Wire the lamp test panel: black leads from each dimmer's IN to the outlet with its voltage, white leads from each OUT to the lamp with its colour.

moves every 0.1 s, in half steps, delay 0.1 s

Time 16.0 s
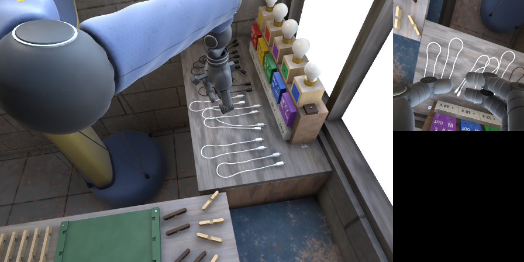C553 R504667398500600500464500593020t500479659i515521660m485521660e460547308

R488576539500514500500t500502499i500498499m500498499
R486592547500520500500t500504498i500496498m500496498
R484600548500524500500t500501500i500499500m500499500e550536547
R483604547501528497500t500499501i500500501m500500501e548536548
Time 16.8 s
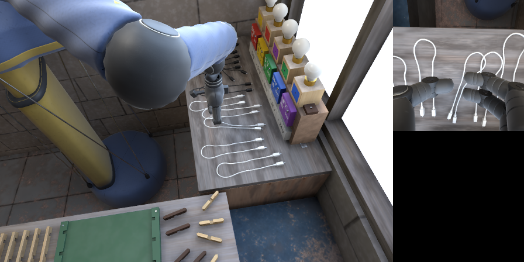C553 R500704415499600499493500600015t500481658i515518660m485518660e478560326

R494542513502514499500
R495518507501508497500
R495504503
R498496501
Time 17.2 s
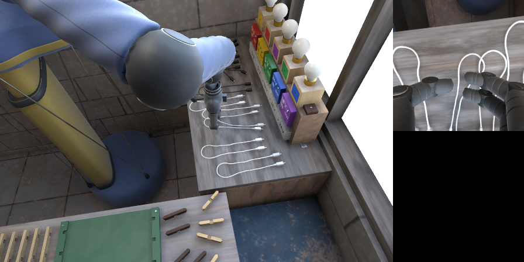C553 R499715418499600500505500600015t500480658i515518660m485518660e481567331

hold
hold
hold
R498512501500498500500
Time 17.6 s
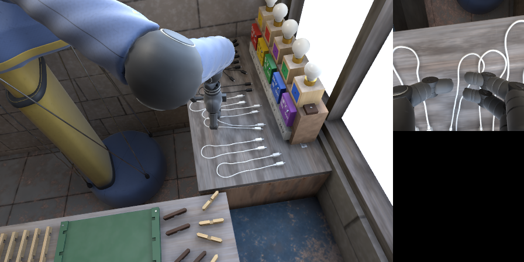C553 R499715418500600500505500600015t500480658i515518660m485518660e481567331

R498526501500496500500e507510512
R498534501500494500500
R498532501
R497524502500498500500
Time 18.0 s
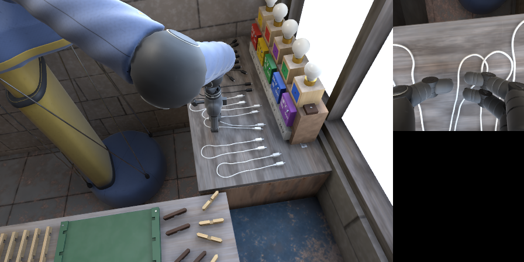C553 R499721418499600500502500600015t500480658i515518660m485518660e483568333

R497516502
hold
hold
R498496501
